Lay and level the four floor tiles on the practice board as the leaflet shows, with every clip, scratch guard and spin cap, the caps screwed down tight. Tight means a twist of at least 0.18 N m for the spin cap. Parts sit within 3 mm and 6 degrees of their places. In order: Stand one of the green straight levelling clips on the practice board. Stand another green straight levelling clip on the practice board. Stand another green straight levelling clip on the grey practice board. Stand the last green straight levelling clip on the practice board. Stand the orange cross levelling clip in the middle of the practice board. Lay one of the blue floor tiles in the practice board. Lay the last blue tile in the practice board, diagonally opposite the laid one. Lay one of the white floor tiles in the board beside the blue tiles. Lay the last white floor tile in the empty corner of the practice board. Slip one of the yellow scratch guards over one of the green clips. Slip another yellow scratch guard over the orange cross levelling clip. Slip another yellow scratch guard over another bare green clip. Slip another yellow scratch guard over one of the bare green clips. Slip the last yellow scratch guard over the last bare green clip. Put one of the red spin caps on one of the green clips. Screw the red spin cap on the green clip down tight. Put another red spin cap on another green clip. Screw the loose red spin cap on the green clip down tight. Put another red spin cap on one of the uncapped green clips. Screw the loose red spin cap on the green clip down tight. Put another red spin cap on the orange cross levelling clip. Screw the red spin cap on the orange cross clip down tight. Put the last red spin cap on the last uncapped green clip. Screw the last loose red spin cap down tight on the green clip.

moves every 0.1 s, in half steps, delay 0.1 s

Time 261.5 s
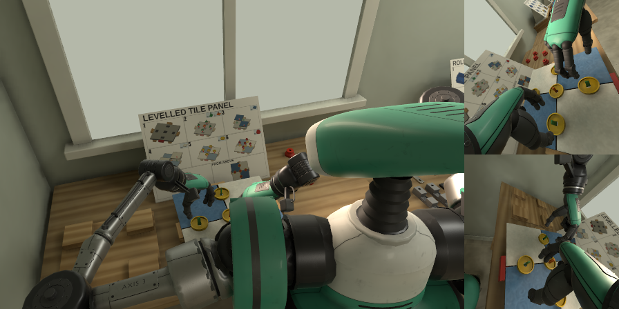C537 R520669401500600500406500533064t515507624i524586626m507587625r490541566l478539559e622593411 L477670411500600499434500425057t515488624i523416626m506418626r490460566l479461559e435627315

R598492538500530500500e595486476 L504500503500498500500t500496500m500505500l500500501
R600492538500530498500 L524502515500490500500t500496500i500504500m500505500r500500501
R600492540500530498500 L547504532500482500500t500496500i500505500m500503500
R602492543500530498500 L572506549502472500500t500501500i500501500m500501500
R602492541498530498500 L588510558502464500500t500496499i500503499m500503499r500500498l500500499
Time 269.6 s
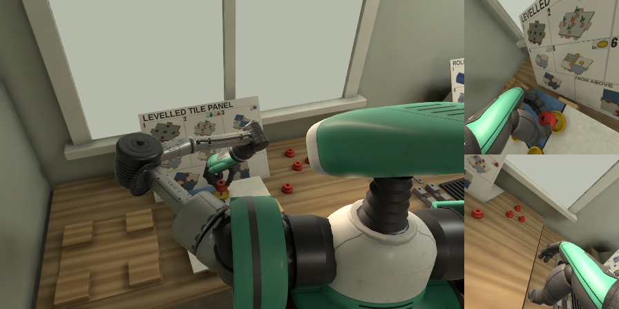C537 R622661442500600500483500598064t515507624i524586626m507587625r490541566l478539559e687615357 L491672441500600500598500482023t515474624i524436625m506436626r490457556l478458551e451606384

L500500500
L497502504
L497506505
L499514506
L500518502
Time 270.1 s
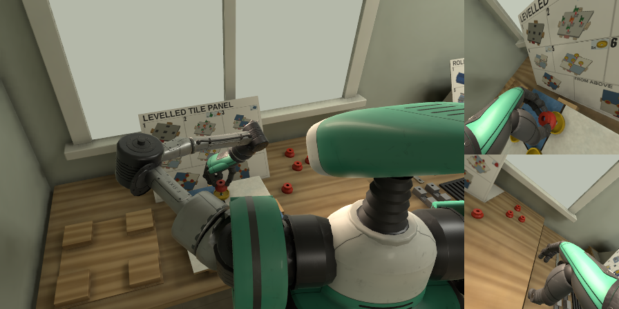C537 R622661442500600500483500598064t515507624i524586626m507587625r490541566l478539559e687615357 L490673442500600500598500481023t515474624i524436625m506436626r490457556l478458551e452607385

L500518500
L500516498
L500512500
L498510500
L498506500
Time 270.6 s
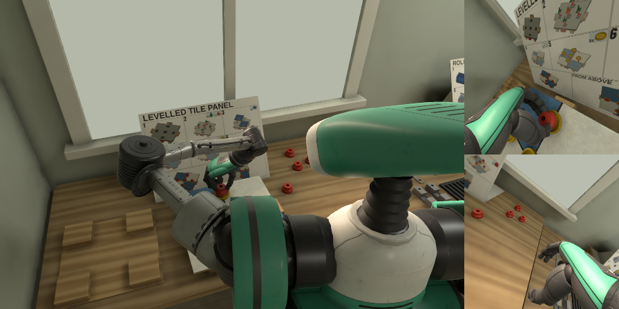C537 R622661442500600500483500598064t515507624i524586626m507587625r490541566l478539559e687615357 L490677442500600500598500481023t515474624i524436625m506436626r490457556l478458551e452608385

L500504498
Lt501491498
Lt501490498i499504499m500505498
Lt501489498i499505499
hold
L500502500500506500500t501487497m500506498
L500502500500542500500t501484496i499507498m500508497e477490473
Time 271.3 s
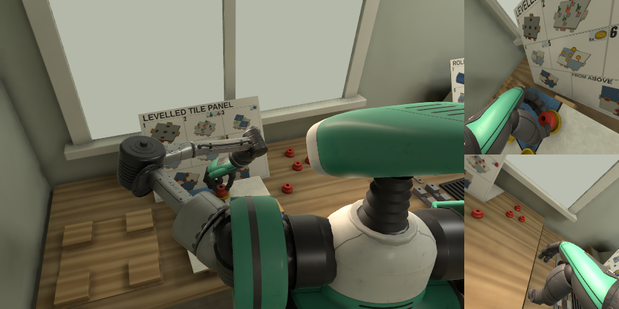C537 R622661442500600500483500598064t515507624i524586626m507587625r490541566l478539559e687615357 L490678442500600500598500481023t515474624i523437625m506436625r490457556l478458551e452608385

L500502500500582500500
L498502500500602500500
L498504500500606500500
L500502498500606500500e447516408
L500502498500606500500
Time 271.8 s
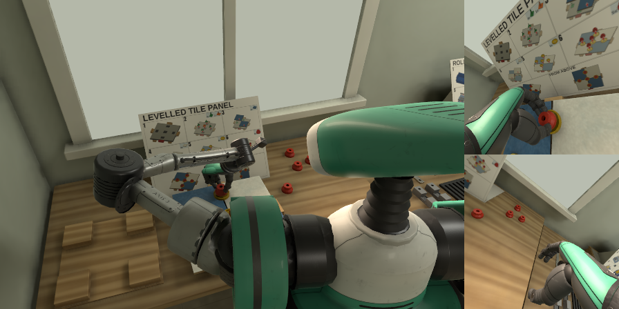C537 R622661442500600500483500598064t515507624i524586626m507587625r490541566l478539559e687615357 L490678442500600500558500419022t516473624i523437625m506436625r490457556l478458551e439609367

L500504498500604500500
L498504498500602500500
L498504498500596500500
L498504498500590500500
L498504498500584500500
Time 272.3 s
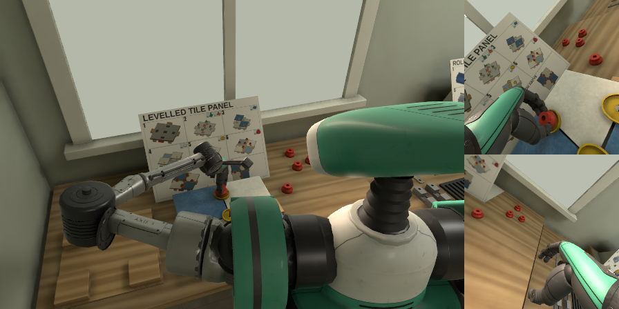C537 R622661442500600500483500598064t515507624i524586626m507587625r490541566l478539559e687615357 L491678442500600499472499404022t516473624i523436625m506436625r490457556l478458551e434614352

L498504498500582500500t499485495
L498506498500582500500
L498506498498588500500
L498506498498596500500
L498506498498602500500
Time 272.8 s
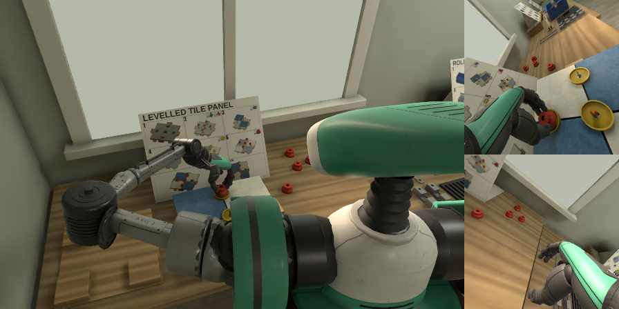C537 R622661442500600500483500598064t515507624i524586626m507587625r490541566l478539559e687615357 L491678442499600500413500450022t516473624i524436625m506435625r490457556l478458551e436614360

L498506498498604500500e535498580
L498506498498606502500
L498506498497606504500
L498506498497606504500e558500585
L498506500498608502500
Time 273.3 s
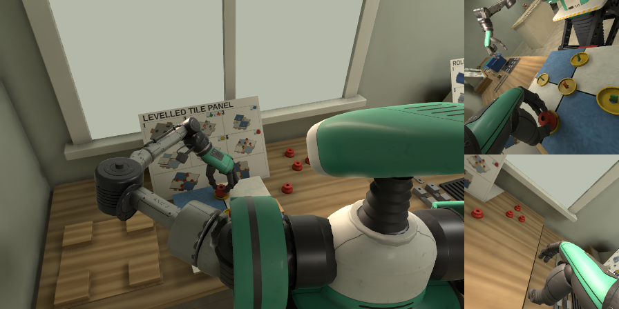C537 R622661442500600500483500598064t515507624i524586626m507587625r490541566l478539559e687616357 L491678442500600501408500540022t515473624i523437625m506436625r490457556l478458551e447614380

L498506500498608502500e564492568
L498506500497604504500
L498504500499576504500
L498504500500536502500
hold
